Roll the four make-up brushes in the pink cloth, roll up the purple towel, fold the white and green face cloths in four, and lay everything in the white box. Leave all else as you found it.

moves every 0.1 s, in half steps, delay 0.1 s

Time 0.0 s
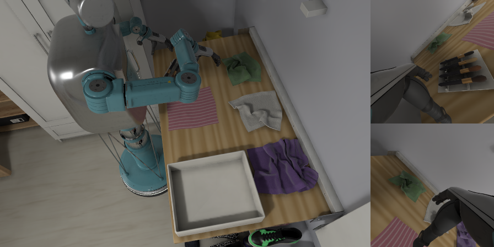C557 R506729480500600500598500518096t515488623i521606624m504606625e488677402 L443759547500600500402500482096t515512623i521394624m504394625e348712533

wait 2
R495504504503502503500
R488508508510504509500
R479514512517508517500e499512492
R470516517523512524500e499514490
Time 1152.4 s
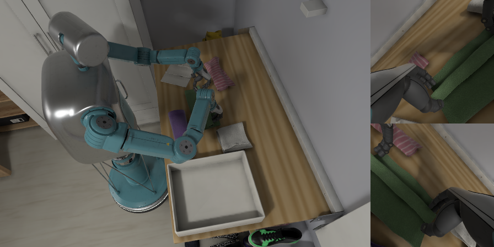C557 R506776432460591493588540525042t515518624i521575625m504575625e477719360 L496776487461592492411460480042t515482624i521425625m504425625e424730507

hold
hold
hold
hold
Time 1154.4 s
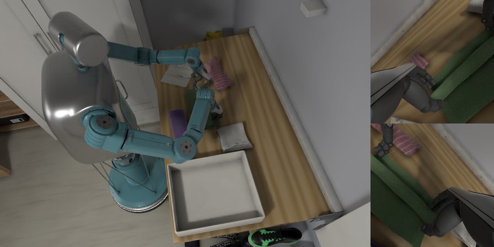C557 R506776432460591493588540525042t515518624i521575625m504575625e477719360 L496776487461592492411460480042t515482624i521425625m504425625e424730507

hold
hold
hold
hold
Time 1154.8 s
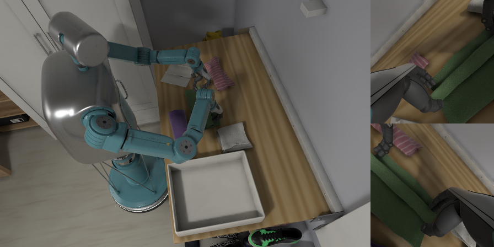C557 R506776432460591493588540525042t515518624i521575625m504575625e477719360 L496776487461592492411460480042t515482624i521425625m504425625e424730507

hold
hold
hold
hold
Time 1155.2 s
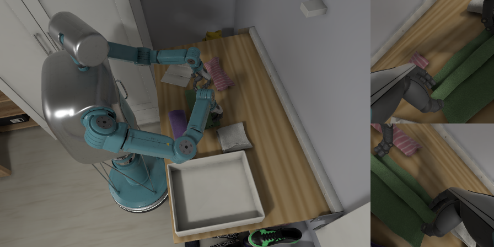C557 R506776432460591493588540525042t515518624i521575625m504575625e477719360 L496776487461592492411460480042t515482624i521425625m504425625e424730507

hold
hold
hold
hold
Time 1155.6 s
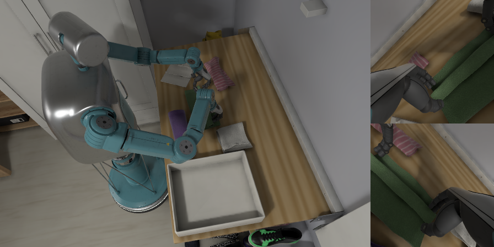C557 R506776432460591493588540525042t515518624i521575625m504575625e477719360 L496776487461592492411460480042t515482624i521425625m504425625e424730507

hold
hold
hold
hold
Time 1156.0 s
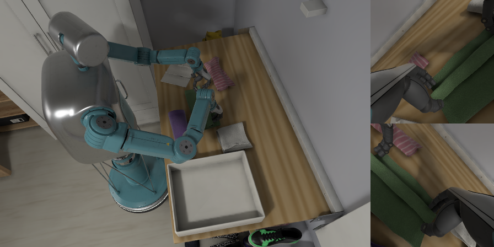C557 R506776432460591493588540525042t515518624i521575625m504575625e477719360 L496776487461592492411460480042t515482624i521425625m504425625e424730507

hold
hold
hold
hold
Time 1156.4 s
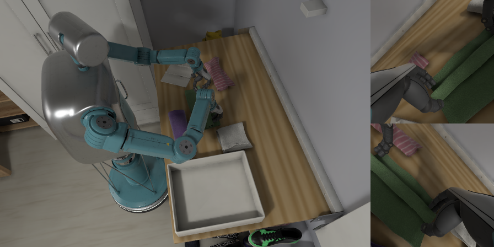C557 R506776432460591493588540525042t515518624i521575625m504575625e477719360 L496776487461592492411460480042t515482624i521425625m504425625e424730507

hold
hold
hold
hold
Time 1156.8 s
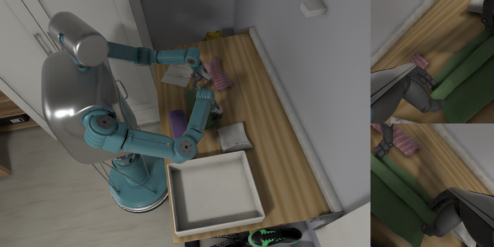C557 R506776432460591493588540525042t515518624i521575625m504575625e477719360 L496776487461592492411460480042t515482624i521425625m504425625e424730507

hold
hold
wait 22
Ri500501500m500501500 Lt500501500i500499500
R499498503501500496500t500498501i500502500m500502500 L499498498501500496500t500502500i500498500m500498500
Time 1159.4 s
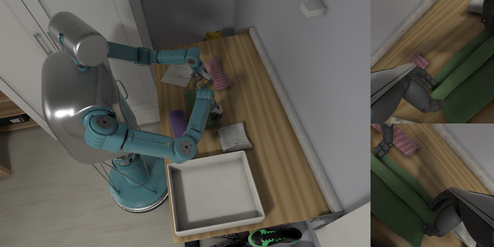C557 R506776432460591493588540525042t515518624i521575625m504575625e477719360 L496776487461592492411460480042t515482624i521425625m504425625e424730507

R498496507502500489500t500497501i500503500m500503500e502496493 L497494499502500489500t500503500i500497500m500497500
R497496510503500480500t500495500i500504500m500504500 L495494498503500480500t500505500i500495500m500495500
R496494512506500475500t500498500i500502500m500502500 L495494498504500475500t500502500i500498500m500498500
R493496511507500472500t500495500i500505500m500505500 L494496496505502473500t500505500i500495500m500495500
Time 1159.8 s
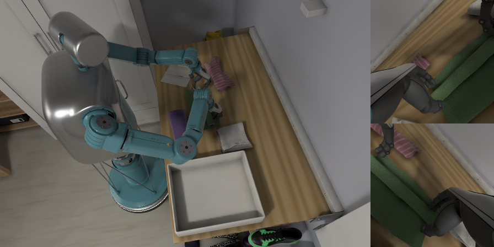C557 R506775433470595495592531526049t515515625i521579625m504579625e477719358 L496775487470595494407470480049t515485624i521421625m504421625e419734509

R493496509507500472500t500498500i500502500m500502500 L494496496505500473500t500502500i500498500m500498500
R494498506507500472500t500496500i500504500m500504500 L492498496505500473500t500505500i500496500m500496500e459518521
R494500506507502472500m500503500 L493498498504500471500t500503500
R494502502507502472500 L491502499506500470500
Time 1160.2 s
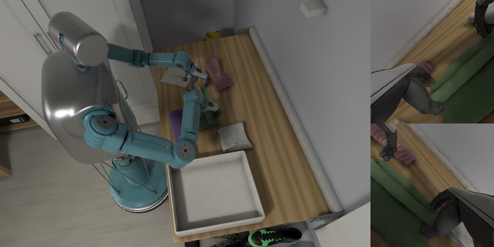C557 R506775435490599500596510527056t515511625i521582626m504582625e475722356 L496774486490599498403489479056t515489624i521418625m504417625e410738513

R494502500507500472500 L490504497507500472500i500499500
R493508498509500471500 L490508497507500472500
R493512498509500471500 L491512499504500471500
R496516499508500474500e486516490 L493516498505500473500
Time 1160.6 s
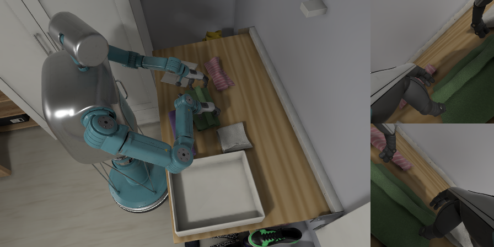C557 R505776436510599506596489526059t515510625i521584625m504584625e472726352 L495775486511599502403511479059t515490624i521416625m504416625e400742514

R497516499505500479500 L497518499505500477500
R504516501505502483500 L504516499503502484500
R506514500502502489500 L509512501503500490500
hold
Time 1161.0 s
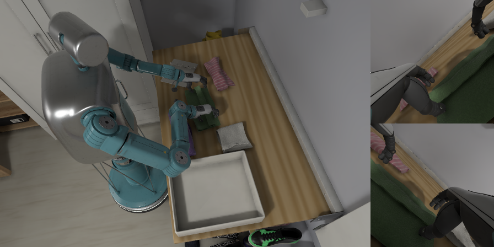C557 R506779436524596510593474525059t515510625i521584625m504584625e470729352 L495778486525597505405526480059t515490624i521416625m504416625e395744513

L502502499499500498500
R502500499 L500500500
hold
hold
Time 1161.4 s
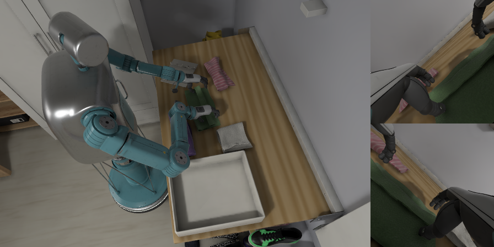C557 R506779436526596510593473525059t515510625i521584625m504584625e470729352 L496779486527596505406527480059t515490624i521416625m504416625e395745513

hold
R504500501 L504500501
R509500501 L510500503
R514500503502500499500 L514500503502500499500
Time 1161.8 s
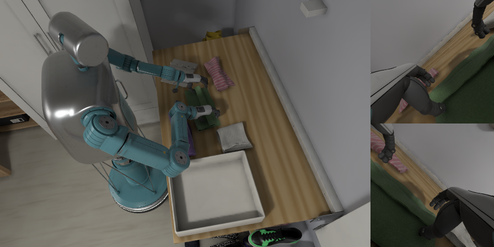C557 R507779436526596510593473525059t515510625i521584625m504584625e470729352 L497779486527596505406527480059t515490624i521416625m504416625e396744513

R516500503 L516500503501498497500
R517498505501500497500 L516500503501498497500
R516498503501500497500 L517500505501500497500
R517500505503500497500 L517500505501500496500
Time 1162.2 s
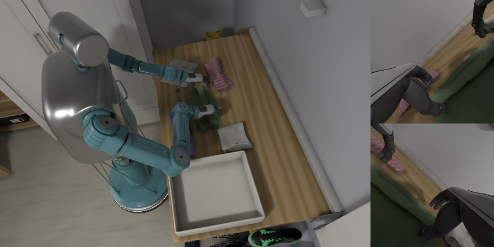C557 R511779437527596511593471524059t515510625i521584625m504584625e470728353 L500779487528596506406529480059t515490624i521416625m504416625e398744512

R518500502502500495500 L518500502501500496500
R518498502 L516500503501500496500
R518498502501500496500 L516500503501500496500
R517498505502500495500 L514498503502500495500
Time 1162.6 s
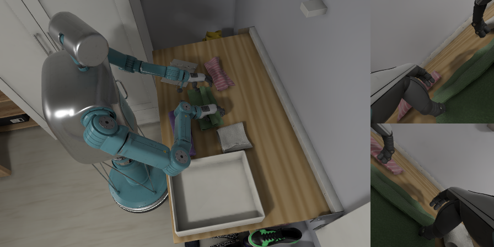C557 R514779437530595512592468524059t515510625i521584625m504584625e471728353 L504779488531595507407532480059t515490624i521416625m504416625e399744511

R516496503502500495500 L516496503502500495500
R516496503502500493500 L515496501502500493500
R518496502502500493500 L513496502500500494500
R513498502501500496500 L510496503501500496500
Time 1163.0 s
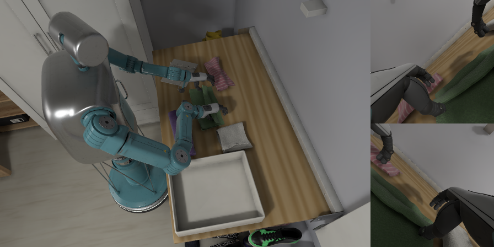C557 R518778438534593513590464523059t515510625i521584625m504584625e471728354 L507778488535593508409536480059t515490624i521416625m504416625e400744510

R509496501501500496500e505494502 L507496502501500496500
L504498501
hold
R502500499
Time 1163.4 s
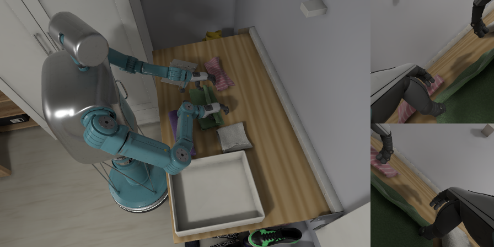C557 R519777438535593513590462523059t515510625i521584625m504584625e471728354 L508777488537593508409537480059t515490624i521416625m504416625e401744510

hold
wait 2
R503500501 L502500499
R504500501 L504498501502500499500
R507498502501500497500 L509498501501500497500
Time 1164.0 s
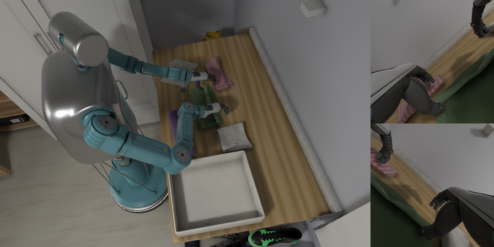C557 R520777438536593513590462523059t515510625i521584625m504584625e471728354 L508777489537593509410538481059t515490624i521416625m504416625e401744509

R509498501 L511498500501500497500
R511498502501502497500 L511498500501500497500
R511498502 L511498500501500497500
R509498501499500498500 L509498501
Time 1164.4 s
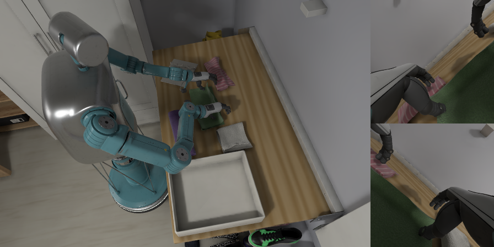C557 R522777439537592514589461522059t515510625i521584625m504584625e471728355 L511777489539592509410540481059t515490624i521416625m504416625e402744508

R506498500499500498500 L506498500499500498500
hold
R501500502 L500500500
hold
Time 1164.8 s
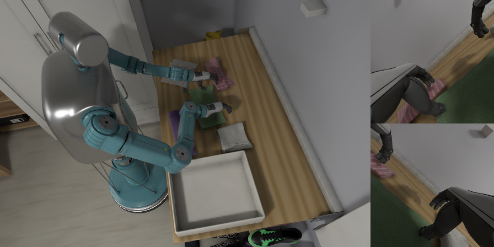C557 R523777439538592513589460522059t515510625i521584625m504584625e471727355 L511776489539592509411540481059t515490624i521416625m504416625e403744508

hold
hold
R497484497t500501500m500499500 L496486501501504502500t500499500
R494466494499500504500t500502500i500498500m500498500 L492470501499510504500t500498500i500502500m500502500
R492450488498498507500t501505500i500497500 L490456501498516507500t500495500i500503500m500501500e507472544
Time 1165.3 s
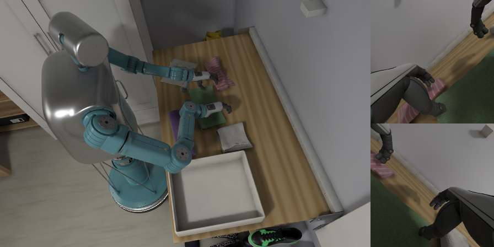C557 R523775439538592513589460522059t515510625i521583625m504584625e472726354 L511775489539592508410540482059t515490624i521416625m504416625e403743511

R489446483497498510500t500502500i500498500m500498500 L488452502497520510500t500498500i500502500m500502500e510464552
R489450481497498510500t500503500i500498500 L487462500500522511500t500496500i500502500e507462549
R489462476499500509500t500506499i500496499m500497499 L489476500500526511500t500493500i500504500m500503500e507466542
R489470470500500506500t500500499i500499500m500499500 L492486501501528508500t500499500i500501500m500501500e505466538
